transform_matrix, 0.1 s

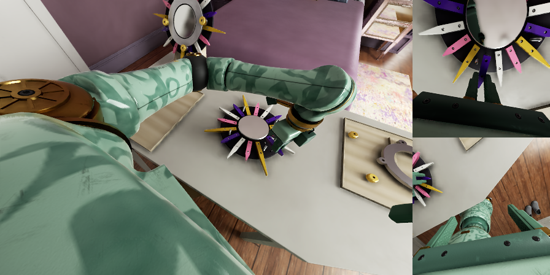R 384 -155 256, 0 0 -100, 0 -100 0, 110. L 505 68 61, -1 0 -100, 96 -28 -1, 13. Base. Head 48 57. Camera 192 52 456, 36 40 -84, 74 -67 0
right matrix: 1.000 0.001 -0.002 0.384 0.001 -1.000 -0.001 -0.155 -0.002 0.001 -1.000 0.256; gripper: 0.110
left matrix: 0.275 0.961 -0.006 0.505 0.961 -0.275 -0.001 0.068 -0.003 -0.006 -1.000 0.061; gripper: 0.013
base: 0.000 0.000 0.000
head: 0.835 0.996

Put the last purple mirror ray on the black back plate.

right matrix: 1.000 0.001 -0.001 0.383 0.001 -1.000 -0.001 -0.155 -0.001 0.001 -1.000 0.256
left matrix: 0.270 0.963 -0.007 0.507 0.963 -0.270 -0.001 0.071 -0.003 -0.006 -1.000 0.056; gripper: 0.000
